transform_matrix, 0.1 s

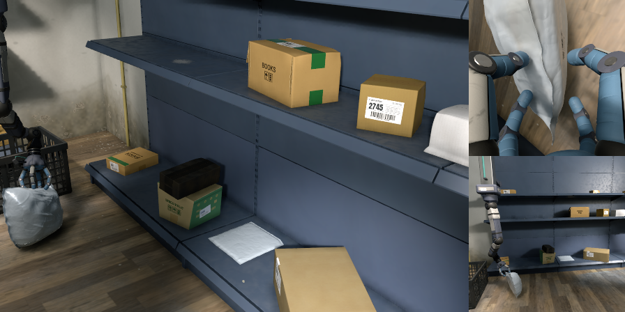R 49 -89 217, -21 -54 -82, 37 73 -58, 83, tips 0 -40 147, 43 0 147, 0 59 147, -40 0 147. Base. Camera -408 -2281 1217, 54 75 -38, 82 -58 1
matrix: -0.907 0.366 -0.209 0.049 0.419 0.729 -0.540 -0.089 -0.046 -0.578 -0.815 0.217; gripper: 0.083; thumb: 0.000 -0.040 0.147; index: 0.043 0.000 0.147; middle: 0.000 0.059 0.147; ring: -0.040 0.000 0.147
base: 0.000 0.000 0.000

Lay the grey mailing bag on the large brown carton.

matrix: -0.910 0.363 -0.201 0.043 0.410 0.715 -0.567 -0.084 -0.062 -0.598 -0.799 0.212; gripper: 0.080; thumb: 0.000 -0.037 0.147; middle: 0.000 0.060 0.147; ring: -0.036 0.000 0.147
